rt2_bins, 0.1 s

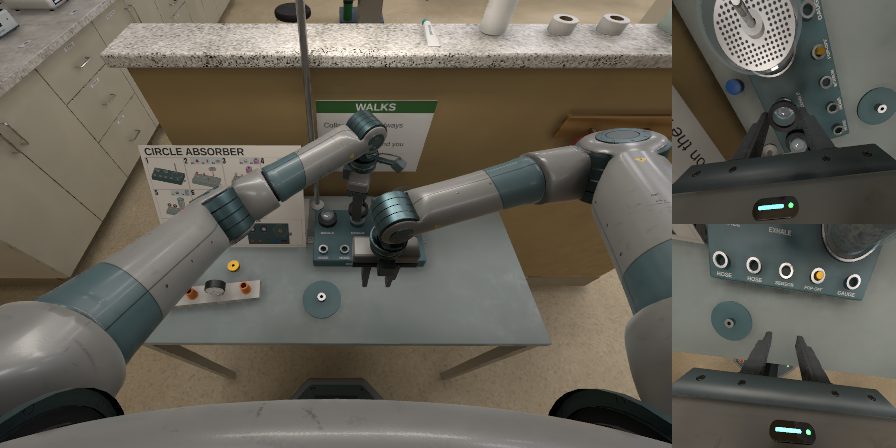R 408 -98 108, 0 0 -100, 0 -100 0, 44. L 629 -64 110, 0 -1 -100, -97 22 0, 56. Base. Head 0 55. Camera 129 -1 750, 57 0 -82, 0 -100 0

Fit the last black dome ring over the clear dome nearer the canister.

0 127 139 124 128 128 128 167 128 128 124 128 128 128 150 128 128 128 128 128
